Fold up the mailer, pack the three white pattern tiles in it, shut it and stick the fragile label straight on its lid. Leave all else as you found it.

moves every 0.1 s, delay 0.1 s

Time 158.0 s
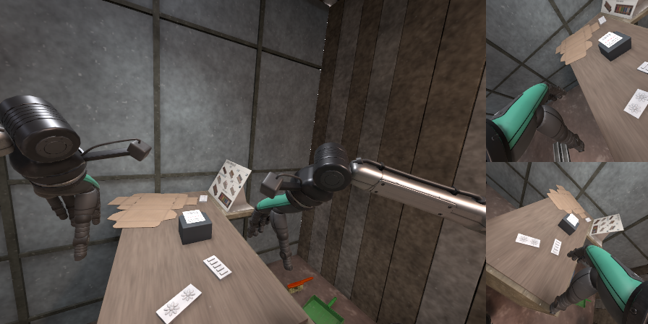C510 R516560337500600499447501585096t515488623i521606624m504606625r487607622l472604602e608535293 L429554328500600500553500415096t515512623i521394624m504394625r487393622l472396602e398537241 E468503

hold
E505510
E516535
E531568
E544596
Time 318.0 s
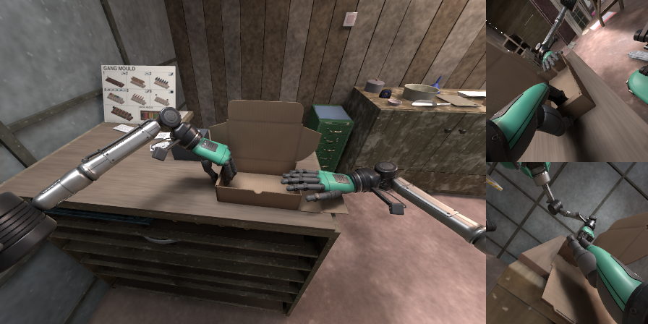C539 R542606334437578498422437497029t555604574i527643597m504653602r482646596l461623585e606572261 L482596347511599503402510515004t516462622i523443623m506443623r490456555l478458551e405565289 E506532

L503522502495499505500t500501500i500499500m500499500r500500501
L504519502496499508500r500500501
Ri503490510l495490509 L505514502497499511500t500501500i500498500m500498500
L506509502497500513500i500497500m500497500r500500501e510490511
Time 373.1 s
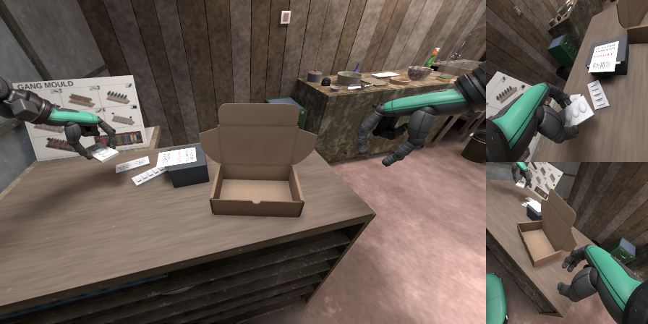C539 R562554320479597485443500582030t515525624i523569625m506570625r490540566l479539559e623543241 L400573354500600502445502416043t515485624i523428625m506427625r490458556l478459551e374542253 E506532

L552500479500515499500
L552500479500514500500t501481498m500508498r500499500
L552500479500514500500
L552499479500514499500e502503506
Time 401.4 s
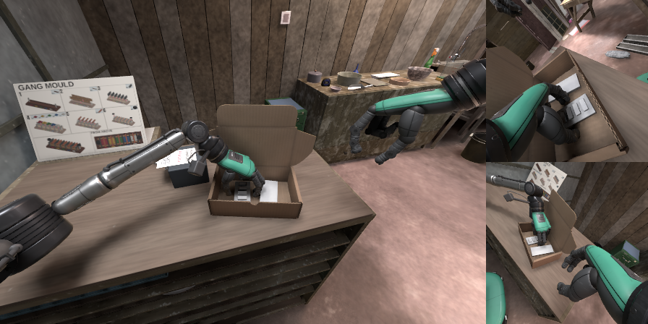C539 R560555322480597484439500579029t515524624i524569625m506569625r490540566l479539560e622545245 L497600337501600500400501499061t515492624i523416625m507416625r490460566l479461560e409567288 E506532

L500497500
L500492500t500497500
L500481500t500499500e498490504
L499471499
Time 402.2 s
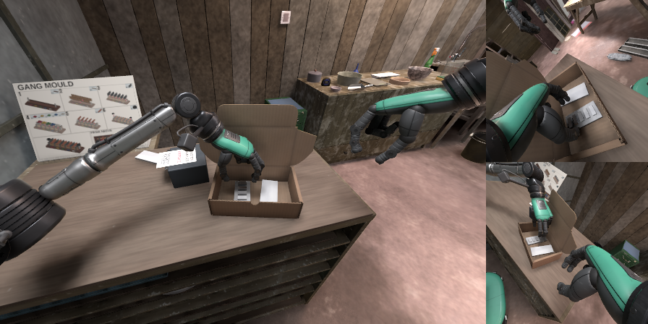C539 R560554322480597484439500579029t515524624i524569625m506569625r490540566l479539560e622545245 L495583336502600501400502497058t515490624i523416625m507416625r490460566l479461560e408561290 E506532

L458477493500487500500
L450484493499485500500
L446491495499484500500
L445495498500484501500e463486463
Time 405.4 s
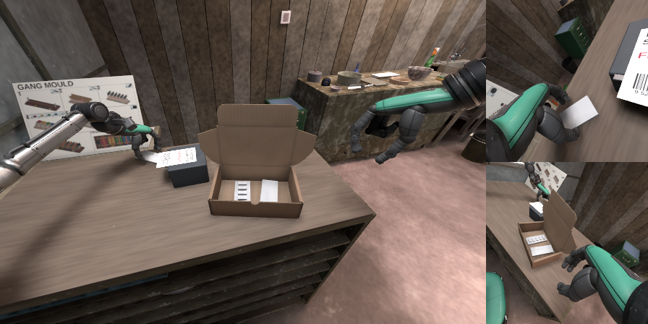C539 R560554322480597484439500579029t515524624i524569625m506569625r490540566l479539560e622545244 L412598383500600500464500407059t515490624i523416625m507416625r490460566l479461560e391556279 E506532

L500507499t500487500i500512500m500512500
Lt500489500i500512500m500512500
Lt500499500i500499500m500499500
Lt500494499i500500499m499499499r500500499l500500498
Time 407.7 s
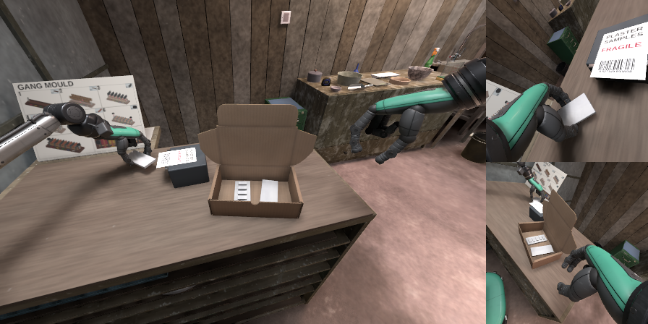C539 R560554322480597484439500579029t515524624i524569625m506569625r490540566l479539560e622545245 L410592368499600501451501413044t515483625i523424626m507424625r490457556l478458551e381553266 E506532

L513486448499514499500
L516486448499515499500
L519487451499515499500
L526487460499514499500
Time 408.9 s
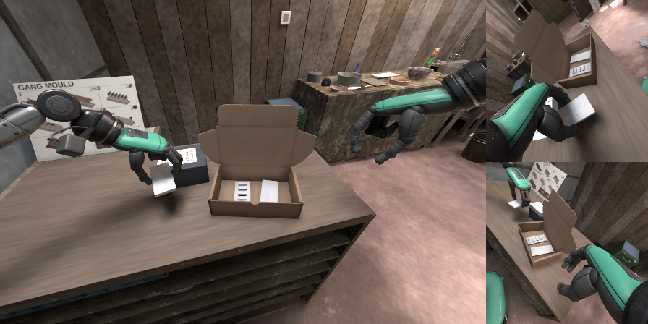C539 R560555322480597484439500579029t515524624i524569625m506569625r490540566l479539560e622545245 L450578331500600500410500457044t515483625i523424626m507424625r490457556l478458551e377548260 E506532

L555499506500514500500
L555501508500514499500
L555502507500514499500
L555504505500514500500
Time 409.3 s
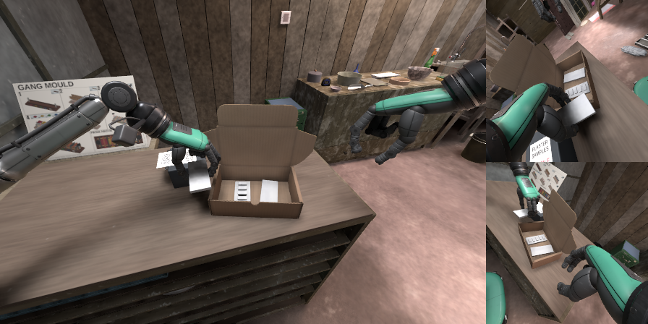C539 R560555322480597484439500579029t515524624i524569625m506569625r490540566l479539560e622545244 L473577333500600500403500476044t515483625i523424626m507424625r490457556l478458551e391557278 E506532

L554505503501513500500
L552506502501513499500
L547506501500512499500e537501521
L536505500500509500500
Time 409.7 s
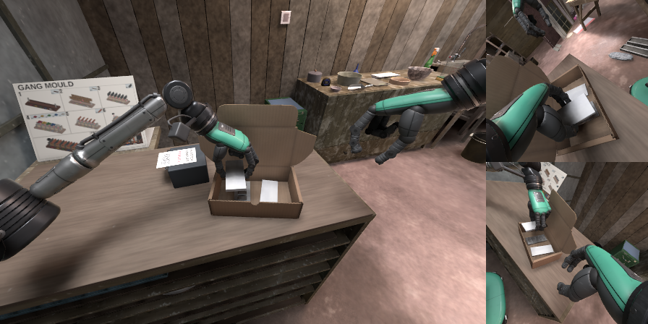C539 R560555322480597484439500579029t515524624i524569625m506569625r490540566l479539560e622545245 L496579335500600500400500496044t515483625i523424626m507424625r490457556l478458551e408560291 E506532

L523502500501506500500
L511501500
hold
L500500500
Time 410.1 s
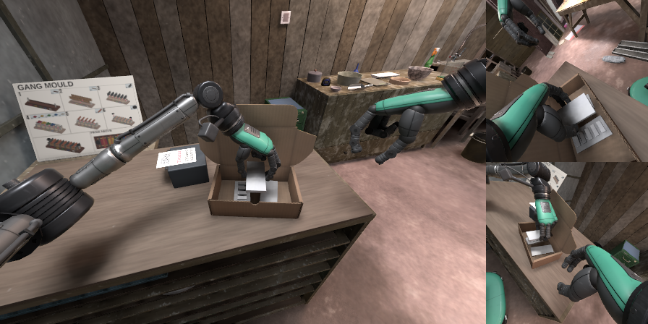C539 R560554322480597484439500579029t515524624i524569625m506569625r490540566l479539560e622545244 L507581335499600500400499506044t515483625i523424626m507424625r490457556l478458551e418560296 E506532

hold
hold
L500509501500500499500
L499519501500501498500
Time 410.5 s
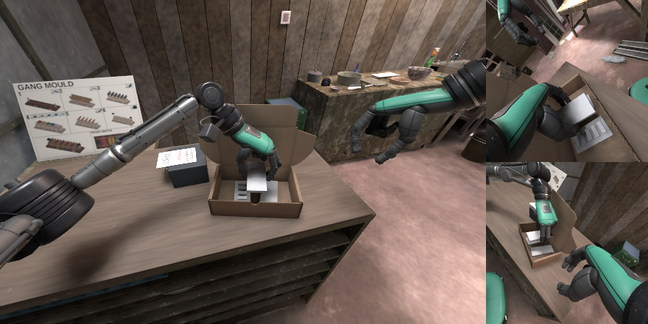C539 R560554322480597484439500579029t515524624i524569625m506569625r490540566l479539560e622545245 L507581335500600500400500506044t515483625i523424626m507424625r490457556l478458551e418560296 E506532

L498527501
L499529501
L500526500
L500519500
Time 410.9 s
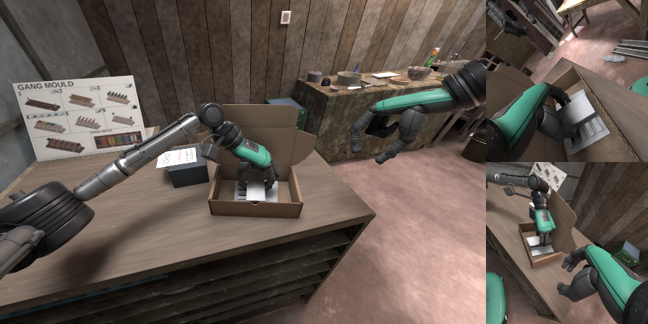C539 R560554322480597484439500579029t515524624i524569625m506569625r490540566l479539560e622545244 L507592336502600500400501506044t515483625i523424626m507424625r490457556l478458551e417565293 E506532

L500513500
L500509500t500492499i500504499m500503500
L500507499t500497500i500501500m500501500
Lt500501500i500499500m500499500
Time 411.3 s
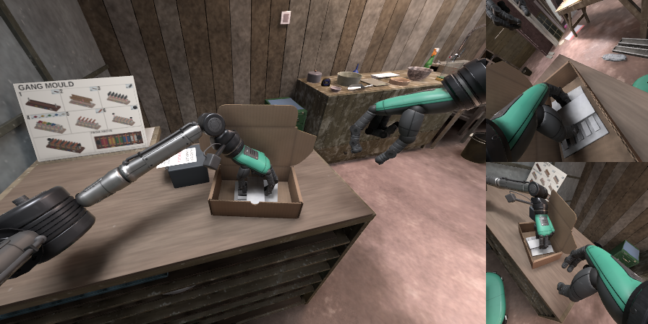C539 R560554322480597485439500579029t515524624i524569625m506569625r490540566l479539560e622545245 L507596336502600501400501506045t515484624i524424625m507424626r490457556l478458551e417567293 E506532

L499507500i500499500
Lt501502500i500498500m500498500
Lt500503500i500498500m500498500
Lt500507501i500494500m500495500r500501501l500501501
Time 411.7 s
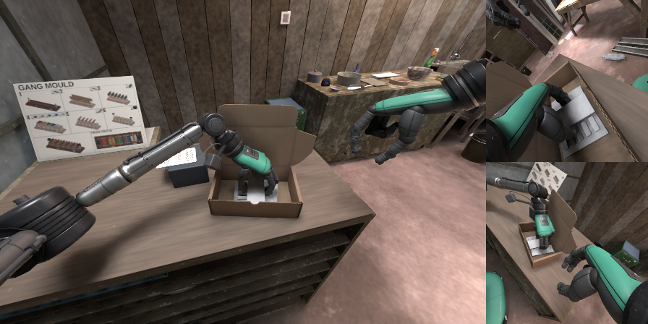C539 R560555322480597484439500579029t515524624i524569625m506569625r490540566l479539560e622545245 L507596336501600501400501506048t515484624i524422626m507421626r490457556l478458551e417567293 E506532

Lt500508501i500495500r500501502
Lt500509501r500502506l501502505
Lt500509500r500501504l501501503
Lt500509500l501501505
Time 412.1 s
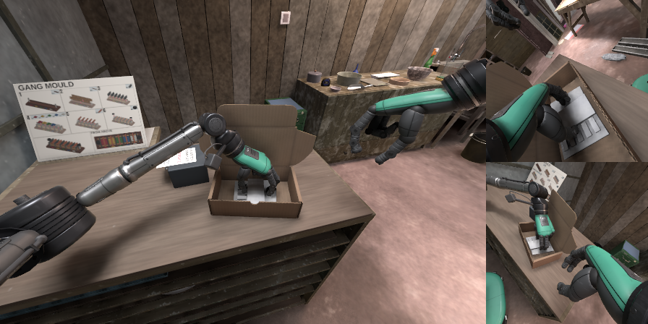C539 R560554322480597485439500579029t515524624i524569625m506569625r490540566l479539560e622545245 L507596336501600501400501506053t515486624i524417626m507417626r490459560l478460554e417567293 E506532

Lt500510500r501502503l501501504
Lt500511500r501502504l501501504
Lr500501503l500500502
Lt500512500l500500501
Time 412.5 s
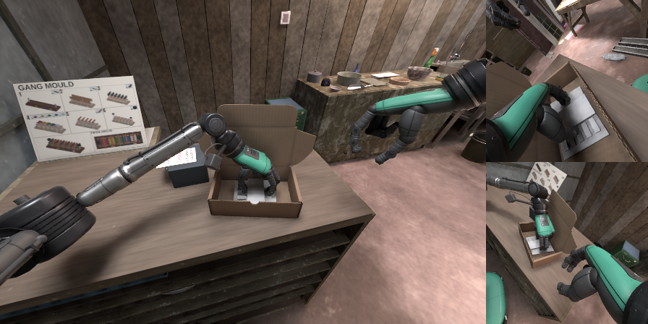C539 R560554322480597485439500579029t515524624i524569625m506569625r490540566l479539560e622545245 L507596336501600501400501506054t515486624i524417626m507417626r491461564l479461559e417567293 E506532

Lr500499501
Lt500512500r500499501
Lt501510500r500499501
Li500501500
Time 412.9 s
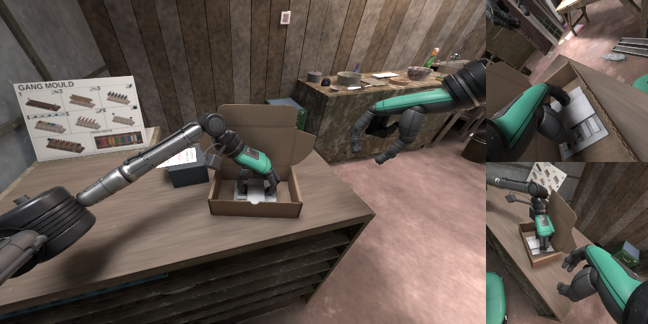C539 R560554322480597485439500579029t515524624i524569625m506569625r490540566l479539560e622545245 L507596336501600501400501506061t515493624i524416626m507417626r490460565l479461559e417567293 E506532

Lt501505500i500501500r500500501
Lt500502500i500501499
Lt500499500
Lt500497500
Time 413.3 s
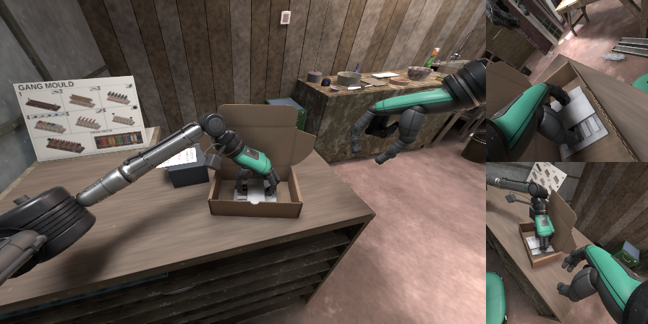C539 R560554322480597484439500579029t515524624i524569625m506569625r490540566l479539560e622545245 L507596336501600501400501506066t515498624i524416625m507417626r490460566l479461559e417567293 E506532

Lt500495500i500501500
Lt500494500
Lt500492500
Lt500491500
Lt500490500i500500501
Lt501490501
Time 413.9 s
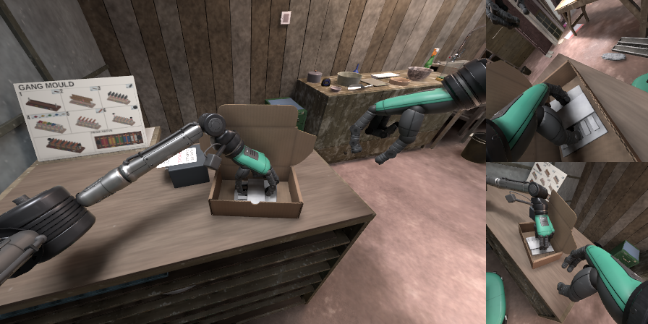C539 R560554322480597485439500579029t515524624i524569625m506569625r490540566l479539560e622545245 L507597336500600501400500506063t515495624i524417625m507417626r490460566l479461559e417567293 E506532

Lt501490501
Lt501490500
hold
Lt500492500i500499500
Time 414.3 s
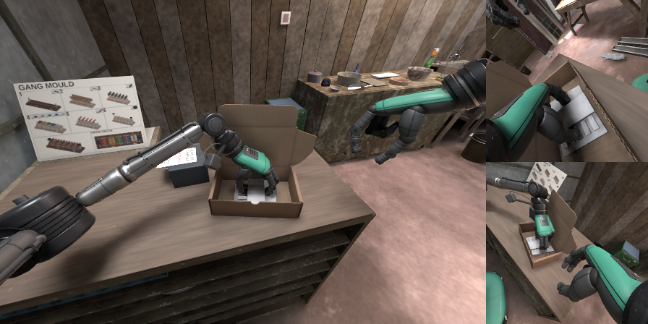C539 R560554322480597485439500579029t515524624i524569625m506569625r490540566l479539560e622545245 L507596336500600501400500506058t515490624i524417626m507417626r490460566l479461559e417567293 E506532

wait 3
Lt500496500
Lt500497500i500499499
hold
hold
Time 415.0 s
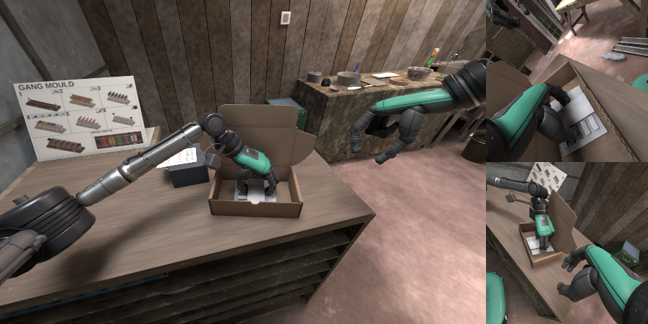C539 R560554322480597485439500579029t515524624i524569625m506569625r490540566l479539560e622545245 L507596336500600501400500506055t515487624i524417625m507417626r490460566l479461559e417567293 E506532

Lt500498501
Li500500501
Lt500499501
L500507500
Li500501500
Lt499500500
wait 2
R497499505499501504500t500503500i500497500m500497500 L500505500t500502500i500498500m500498500
R494497509499503508500i499498500m500498500r500500499 L500502499501500499500t500503500
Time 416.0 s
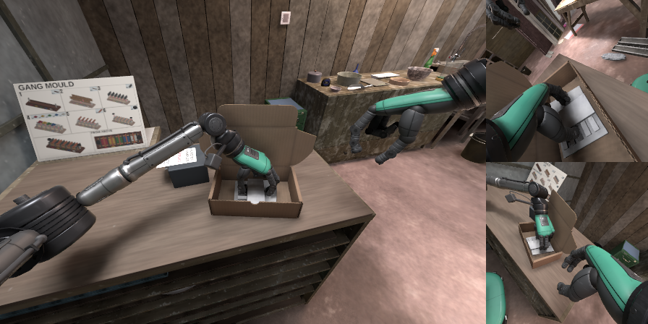C539 R560554322480597485439500579029t515524624i524569625m506569625r490540566l479539560e622545245 L507596336500600501400500506056t515488625i524417626m507417626r490460566l479461559e417567293 E506532

R490496514499505513500t500501500i500499500m500498500r500501500 L500499496504499499500
R488495517499506517500t500502500i500499500m500498500 L500497493508498499500t500504499
R486495518499507518500t500506499i500496500m500496499r500500498l500500498 L499498490512497499500i500499500
R486494518500507519500t500501500i500499500m500499500r500499500l499500500 L499500489514498500500t500501500
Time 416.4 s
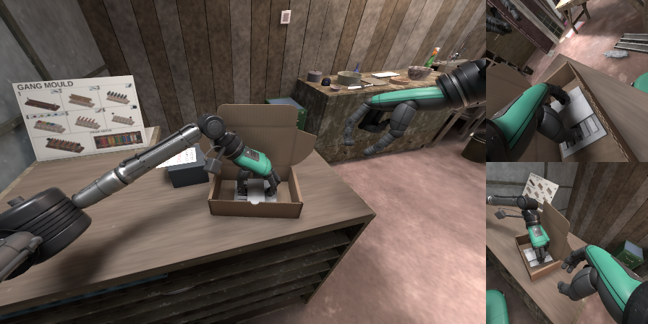C539 R556553327463591484445491583025t515527624i524567625m506566625r490541566l479539560e621547246 L507596334501600507400500505061t515491625i524415626m507415626r490460566l479461559e414567291 E506532

R486494517500507519500m500501500l500500501 L499505492510499500500
R486495518499507519500r500500501l500500501 L500509496505499500500
R486496518499507518500 L500510499t500499500
R486496519499507518500 L499512500t501498500i501501500
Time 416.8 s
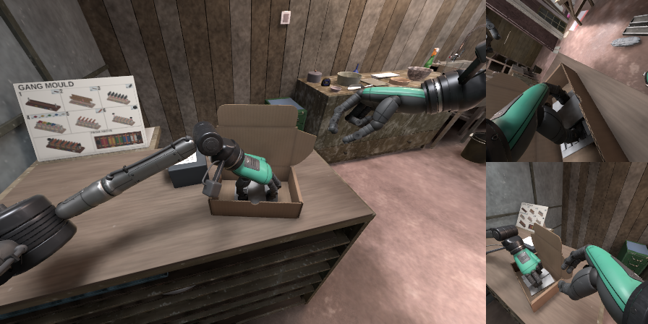C539 R549549335438578488457479588022t515528624i524566625m506566625r490540566l479539560e620551248 L507596332501598521400501502064t514493624i523414625m507415626r490460566l479461559e410568289 E506532

R485496519499507519500t500499500 Li501502500
R485497519499507519500 Lt503497500i501502500
R485497520499508519500 Lt503496501i501503500
R486497519499507518500 Lt504496501
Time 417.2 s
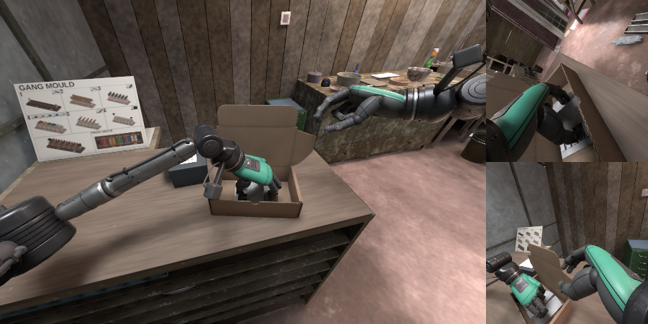C539 R542547342419558494472471592023t515527624i524566625m506566625r490540566l479539560e617557250 L507597332501598522400501502065t513494624i523413625m507415626r490460566l479461559e410568289 E506532

R488498515499506515500 Lt504495501
R491499511499504511500 Lt505495501
R495499507 Li502504501
R498500504500501502500 Lt505494501
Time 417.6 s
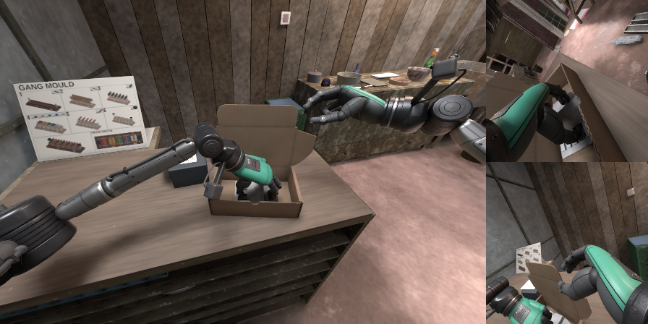C539 R537545348408539500487468594024t515527624i524566625m506566625r490540566l479539560e614563252 L507596332501598522400500502064t513494624i523413625m507415626r490460566l479461559e410568289 E506532

Lt505494500
Lt505493500i501505500
hold
Lt506493500
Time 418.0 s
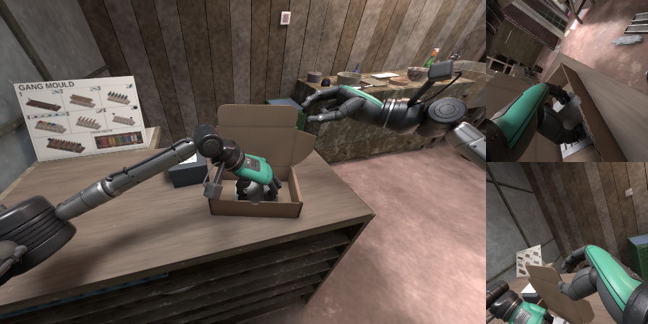C539 R536544349407538501488468594024t515527624i524566625m506566625r490540566l479539560e614563252 L507596332501598522400500502064t514494624i524413625m507415626r490460566l479461559e410568289 E506532

hold
Lt506492500i501506500
R500501502
R500501503 Lt506491500i501507500
hold
Lt507491501
Lt507490501
Li500508501
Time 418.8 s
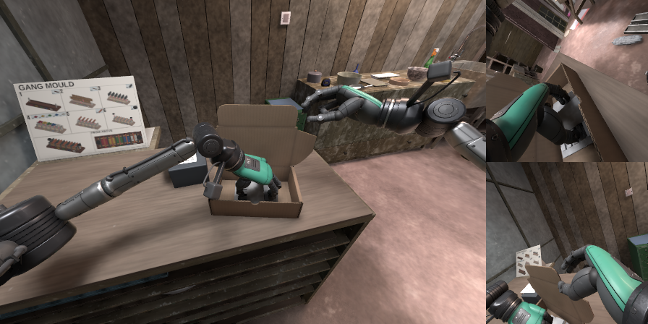C539 R536544349407538501488468594024t515527624i524566625m506566625r490540566l479539560e614563252 L507596332501598522400500502064t514494624i524413625m507415626r490460566l479461559e410568289 E506532

Lt507490500
Lt507490500
hold
hold
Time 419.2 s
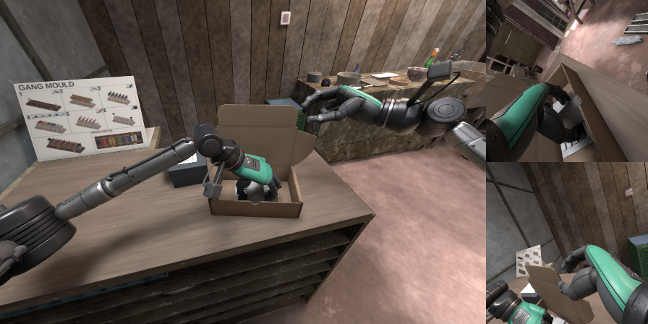C539 R536544349407538501488468594024t515527624i524566625m506566625r490540566l479539560e614563252 L507596332501598522400501502061t516491624i524415626m507415626r490460566l479461559e410568289 E506532

Li501505500
hold
R494501502e500497502 Lt504493500
R485501503i500499500m500499500e498497505 L499514501t504494500
R479501503t500504500i500495500m500495500e496498508 Li501504499
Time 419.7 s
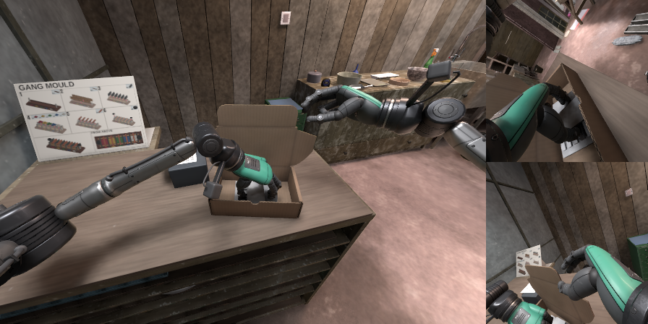C539 R535545350407538501488468594024t515527624i524566625m506566625r490540566l479539560e614563253 L507596332501598522400501502059t516490624i523416626m507415626r490460566l479461559e410568289 E506532

R477501503e495500509 L498515501t504494500
R480501503t500504500i500495500m500495500e495500509 Lt503494500i501503500
R484501503t500503500i500495500m500495500e496499507 Lt503495500
R489501503t500503500i500495500m500495500e498499505 Li501503500
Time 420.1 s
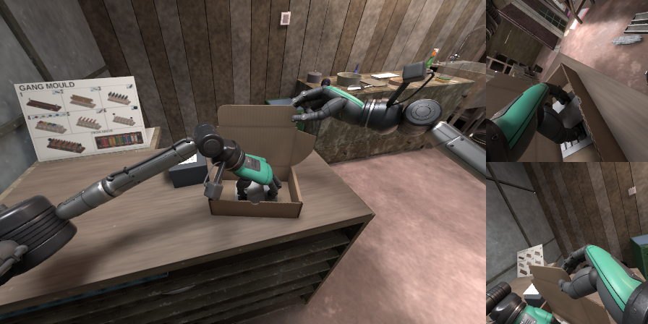C539 R527545350407538501488468594015t515531624i524561625m506561625r490540566l479539560e612563256 L507596332501598522400500502059t516490624i524416625m507415626r490460566l479461559e410568289 E506532

R494501503t500503500i500495500m500495500e499499503 Lt503496500i501502500e497501498
Rt500504500i500495500m500495500
Ri500494500m500495500 Lt503496501
R500501502502500500500t499504500i500499500m500496500 Li501501501
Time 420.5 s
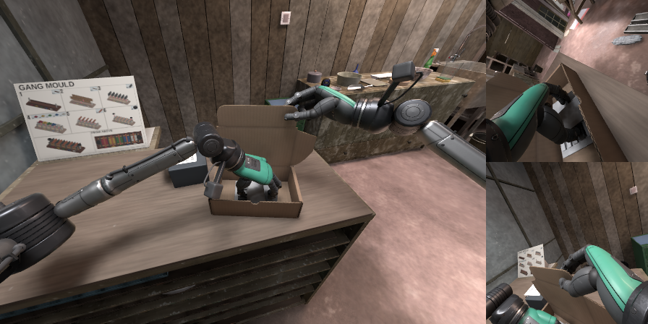C539 R524545350407538501488468594005t516535624i524556626m506555625r490540566l479539560e611562258 L507596332501598522400500502059t516490624i524416625m507415626r490460566l479461559e410567289 E506532

R499501502505499499500t500507498i498496498m500497498 Lt502497501
R499502501510499499500t501518493i497491495m499494495r500500497l501500498
R499502501515499498500t503527488i496485493m499490493
R499502501519498498500t503526488i497484493r500500497l501500497 Li501502500
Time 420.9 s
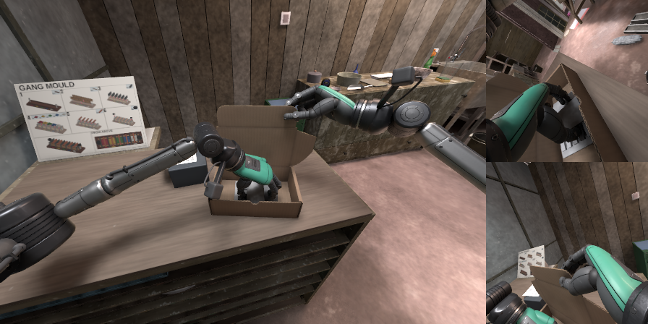C539 R523545350408538503487461591000t516537624i523555626m506549623r490540565l479539559e611564257 L507596332500598522400500502060t516490625i524415626m507415626r490460566l479461559e410567290 E506532

R500503501520498497500i497482493r500500497 Lt502498500
R499503501520498497500t500525488r500500497l501500497
R498502500520498497500m498494497r500500497
R498503500520498497500t497526488i494482492m498497499r500500497l500500498
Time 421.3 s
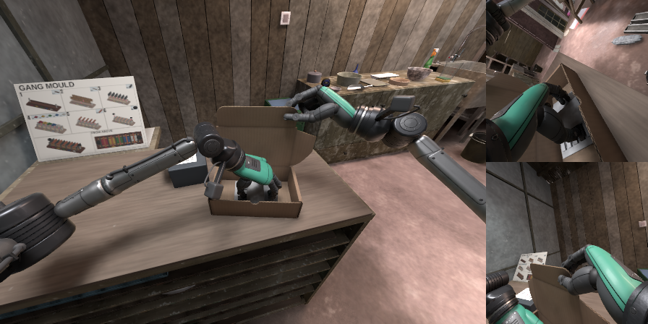C539 R524545350409539512484438577000t520538624i526555626m507546621r490540561l479539556e606573256 L507596332500598522400500502061t515491624i524415625m507415626r490460566l479461559e410567290 E506532

R498504500520497496500m499499500r500500497l500500498 Lt502498501
R497505499520497495500t495526488
R496506499520497494500t493525488m500497498r499501498l500501498e485515501
R496507499520497494500e486513501 Li501502501
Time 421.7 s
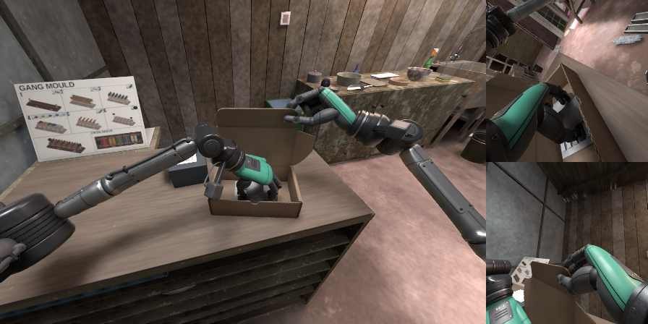C539 R524545349410538521479420555000t523538624i527556626m505543620r491539558l479539553e600582256 L507596332500598522400500502061t515491625i524415625m507415626r490460566l479461559e410567290 E506532

R496508499519497494500
R496510500519497494500t491525488i493482492r500502499l500501499 Lt502499500
R496511501520498494500 Li501501500
R496514502520498494500t490524489i494479491l500501499
